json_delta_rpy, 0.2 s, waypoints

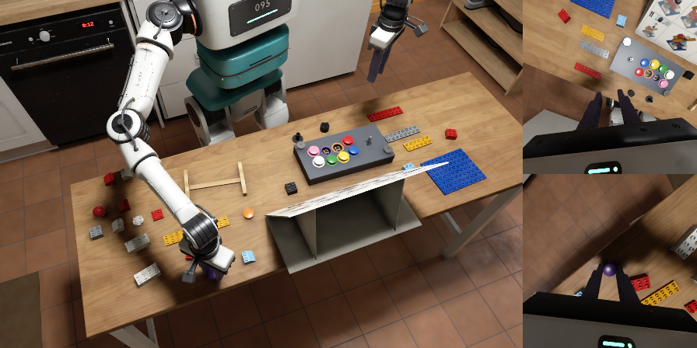R 549 -445 19, 0 0 -100, -88 -47 0, 31. L 380 250 232, 0 0 -100, 30 -95 0, 37. Base. Camera 928 -543 1046, -46 31 -83, 57 82 -1

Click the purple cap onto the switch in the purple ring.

{"right": {"position": {"x": -1.9, "y": 2.5, "z": 29.0}, "grip": 0.00}, "base": {"forward": -0.2, "left": 0.0, "turn_left": 0.0}}
